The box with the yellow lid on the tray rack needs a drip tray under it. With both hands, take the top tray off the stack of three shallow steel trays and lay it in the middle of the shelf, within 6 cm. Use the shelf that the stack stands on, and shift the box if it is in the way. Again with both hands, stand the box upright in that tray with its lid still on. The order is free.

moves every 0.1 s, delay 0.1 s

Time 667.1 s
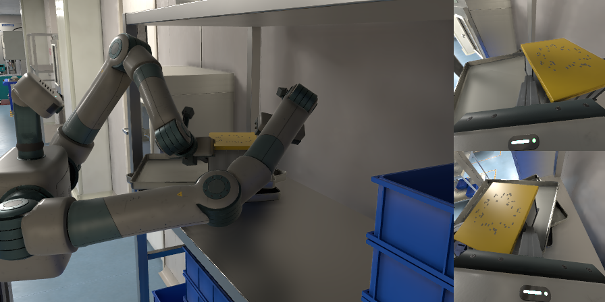C514 R518590572465572560594527522000e490587480 L481592576528544586596488475000e425515578

R468509529500494502500 L483509521500499498500
R469513526501494502500 L484513518500499498500e500499508
R471516522501494502500 L487515515500499498500e502501504
R475516518 L490516512
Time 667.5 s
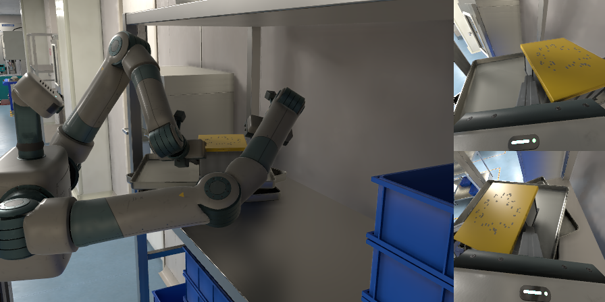C514 R510594581463572559593527526000e489590485 L473596584524544587597488480000e423513583

R479514513500496502500 L495514508500501498500
R483511509500496502500 L498510505
R486507506 L501506502
R488503504 L503503500
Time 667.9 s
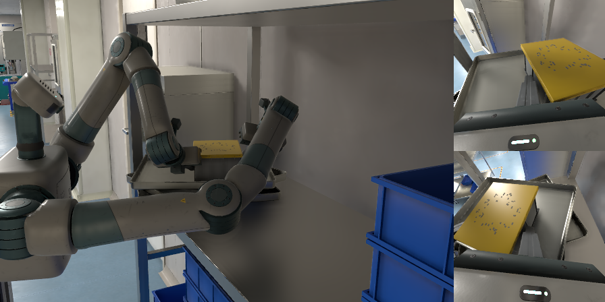C514 R507600585461572558592527528000e490594487 L470601587522544587597488481000e424514583

R488502503
hold
hold
R491502503 L502502500
